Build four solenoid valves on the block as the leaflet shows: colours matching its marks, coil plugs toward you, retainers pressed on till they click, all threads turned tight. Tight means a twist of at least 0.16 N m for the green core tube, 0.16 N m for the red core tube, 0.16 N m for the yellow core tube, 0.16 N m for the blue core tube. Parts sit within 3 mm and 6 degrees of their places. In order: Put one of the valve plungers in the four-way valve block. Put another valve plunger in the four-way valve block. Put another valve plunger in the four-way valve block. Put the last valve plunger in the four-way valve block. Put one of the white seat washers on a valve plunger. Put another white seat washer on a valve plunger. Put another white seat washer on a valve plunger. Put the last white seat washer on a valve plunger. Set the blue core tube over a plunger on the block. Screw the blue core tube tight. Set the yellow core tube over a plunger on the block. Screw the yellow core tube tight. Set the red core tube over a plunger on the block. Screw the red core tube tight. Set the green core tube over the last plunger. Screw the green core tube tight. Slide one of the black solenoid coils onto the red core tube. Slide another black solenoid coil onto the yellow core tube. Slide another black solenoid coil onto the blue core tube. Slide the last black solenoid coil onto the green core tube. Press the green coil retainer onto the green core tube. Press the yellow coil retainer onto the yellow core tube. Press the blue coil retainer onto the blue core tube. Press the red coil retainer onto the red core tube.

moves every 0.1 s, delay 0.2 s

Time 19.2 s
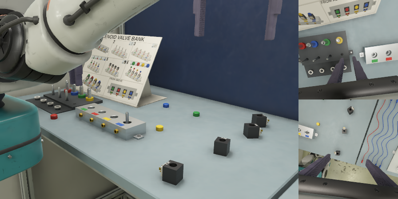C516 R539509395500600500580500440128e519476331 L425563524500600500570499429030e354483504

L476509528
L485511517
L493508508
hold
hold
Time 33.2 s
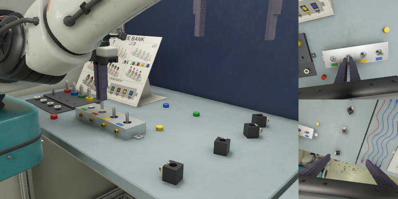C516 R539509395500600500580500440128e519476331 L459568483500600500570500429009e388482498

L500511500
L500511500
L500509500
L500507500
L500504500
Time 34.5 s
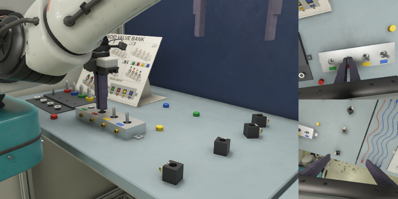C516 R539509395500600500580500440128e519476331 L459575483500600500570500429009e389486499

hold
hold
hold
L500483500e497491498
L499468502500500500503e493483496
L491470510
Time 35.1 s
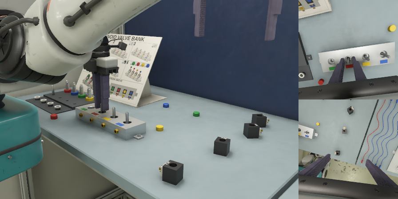C516 R539509395500600500580500440128e519476331 L459572483500600500570500429028e388484499

L482481520
L474490530
L469495536e465501510
L467498538e464502509
L467499538e465504507
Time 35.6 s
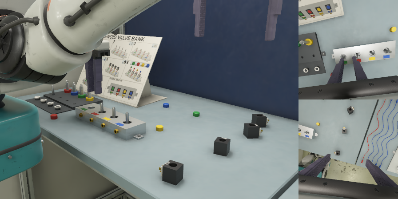C516 R539509395500600500580500440128e519476331 L448562495500600500570500429031e374481502

L466500538e467506506
L466500539e468507504
L467500538e470507503
L467501538e472507501
L467501539e475507500
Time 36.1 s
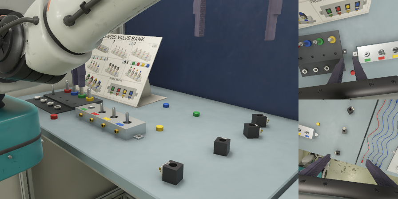C516 R539509395500600500580500440128e519476331 L430562516500600500570499429031e356484504

L467501539e477508500
L467501538e480508500
L466502538e482507499
L466502538e485507499
L467502538e488507499
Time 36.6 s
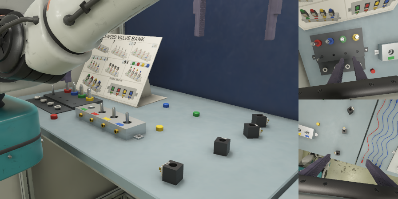C516 R539509395500600500580500440128e519476331 L411563537500600500570500429031e344489504

L467504538e492507500
L469506537
L477509527
L486511516
L494507508
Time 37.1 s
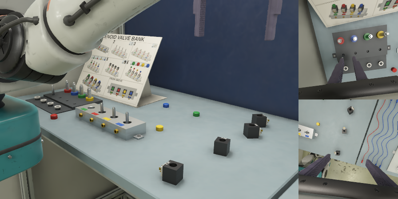C516 R539509395500600500580500440128e519476331 L395565556500600499570499429031e340493505

hold
L500500500
hold
L500501500
L500507500
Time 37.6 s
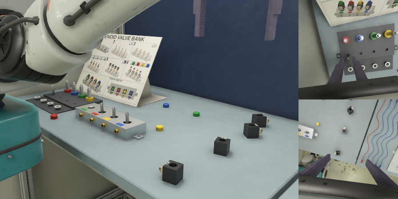C516 R539509395500600500580500440128e519476331 L393567557500600500570500429031e340494505

L500513500
L500517500
L501517500
L500515500
L500512500
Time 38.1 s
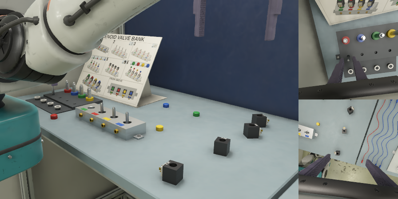C516 R539509395500600500580500440128e519476331 L393574558500600500570500429031e340497505

L500507500
hold
hold
L500500500500500500469
hold
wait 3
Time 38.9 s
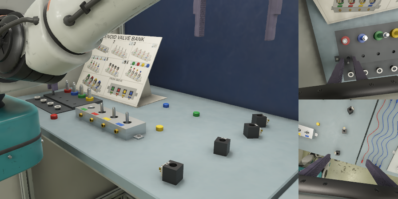C516 R539509395500600500580500440128e519476331 L393577558500600500570500429031e340498506

hold
hold
hold
L500485500e500491498
L502472498
L510471489
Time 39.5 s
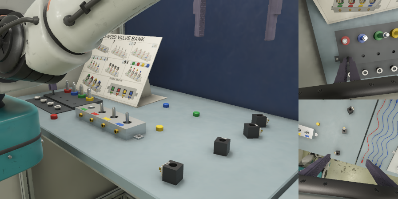C516 R539509395500600500580500440128e519476331 L393575558500600500570500429009e340497505

L518480478
L527487469
L533492462e507490499
L535495458e511490500
L535497458e514490500
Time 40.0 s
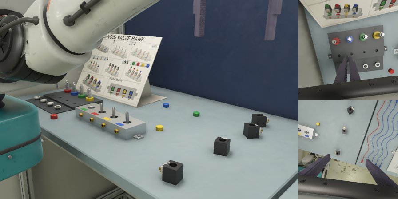C516 R539509395500600500580500440128e519476331 L404565545500600501570501429009e341491504

L535497458e517492501
L536497458e520492501
L536498458e524491500
L536499459e527491499
L536499459e529491498
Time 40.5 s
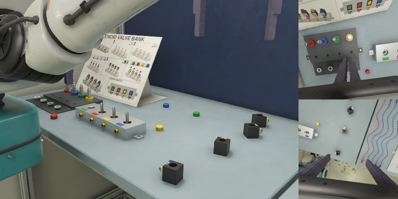C516 R539509395500600500580500440128e519476331 L424563522499600500570501429009e352486505

L535499458
L535501458
L534503460
L525507470e527497495
L515510482
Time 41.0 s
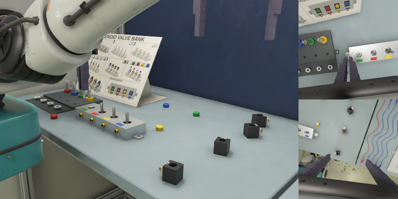C516 R539509395500600500580500440128e519476331 L443564500499600500570501429009e370482503

L507507493
L502503499
hold
L500500500
hold
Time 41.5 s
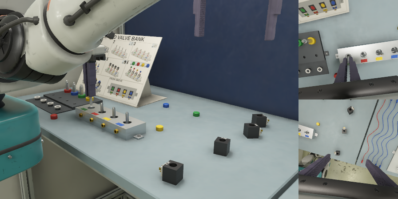C516 R539509395500600500580500440128e519476331 L447567495500600500570500429009e375482502

L500504500
L500508500
L500510500
L499510500
L499510500
L500510500
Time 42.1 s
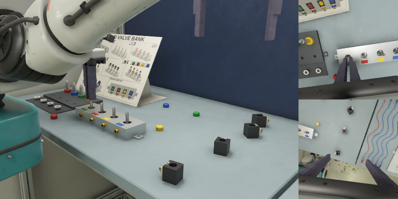C516 R539509395500600500580500440128e519476331 L447571495500600500570500429009e375484503

L500509500
L500508500
hold
L500501500
hold
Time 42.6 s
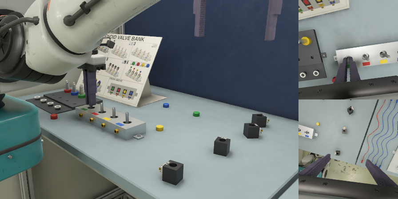C516 R539509395500600500580500440128e519476331 L447575495500600500570500429009e376486504

hold
L500500500500500500519
hold
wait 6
L500483500
L498468501500500500512e493483495
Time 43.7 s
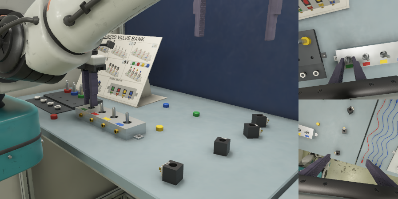C516 R539509395500600500580500440128e519476331 L447575495500600500570500429028e376486504

L490471506
L478485511
L467497517
L460506521
L458511522
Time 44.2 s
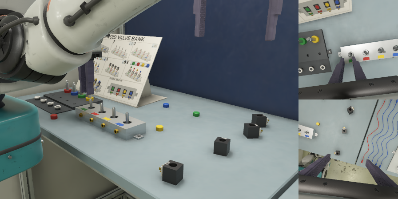C516 R539509395500600500580500440128e519476331 L441564498500600500570500429033e365482503

L458513522e459509501
L458515521e460510499
L461516520e464512498
L472518514
L484516508
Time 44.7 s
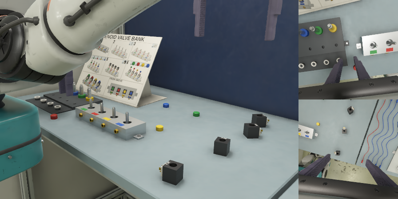C516 R539509395500600500580500440128e519476331 L418571510501600500570500429040e342488504

L494510503
hold
L500500500
hold
L500501501
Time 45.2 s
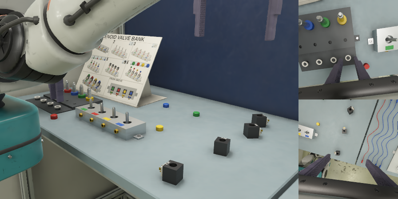C516 R539509395500600500580500440128e519476331 L412576513500600500570500429040e339491504

L500507501
L500512500
L500511500
L500508500
L500508500
L500509500
